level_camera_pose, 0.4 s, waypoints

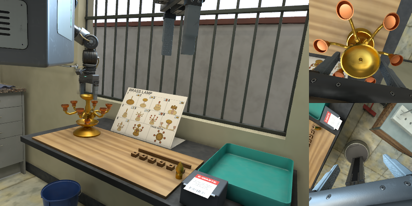R 38 -29 426, 0 100 0, 23 0 -97, 110. L -347 209 1201, -1 100 0, -83 -1 56, 100. Camera 437, 1 18 98, 100 -8 0
R509493356500600500523500403110 L413552550499600500417499556100

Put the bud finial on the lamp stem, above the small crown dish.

R509493357 L413548550500600501417499556100
